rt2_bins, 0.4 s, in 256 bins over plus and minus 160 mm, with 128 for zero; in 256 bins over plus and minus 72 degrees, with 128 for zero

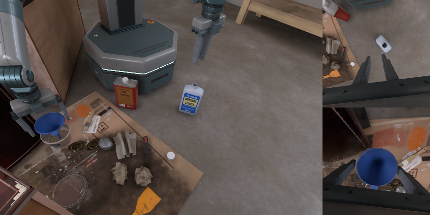R 276 -611 120, 0 0 -100, 0 100 0, 128. L 521 -19 372, 0 0 -100, 0 100 0, 34. Camera 880 -560 748, -47 47 -74, 64 77 8

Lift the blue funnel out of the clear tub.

0 127 128 124 128 128 128 0 128 128 128 128 128 128 188
